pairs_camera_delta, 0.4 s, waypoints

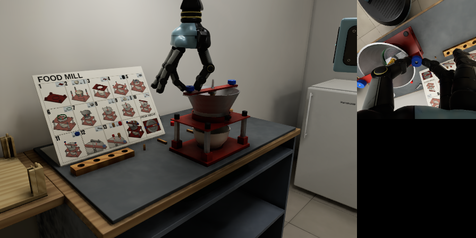R 35 -107 816, -1 96 29, -97 7 -23, 24, tips 0 -25 176, 30 97 176, 0 23 178, -30 103 173. Base. Camera 393, 0 -96 -29

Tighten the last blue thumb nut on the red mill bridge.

position x=+0 y=-1 z=+1 rotation rx=-0.2 ry=+46.6 rz=+14.3 grip=-15 thumb thumb_x=+0 thumb_y=+8 thumb_z=-2 index index_x=+0 index_y=+0 index_z=+0 middle middle_x=+0 middle_y=-12 middle_z=-4 ring ring_x=+0 ring_y=+5 ring_z=-3 | base forward=+0 left=+0 turn_left=+0.0
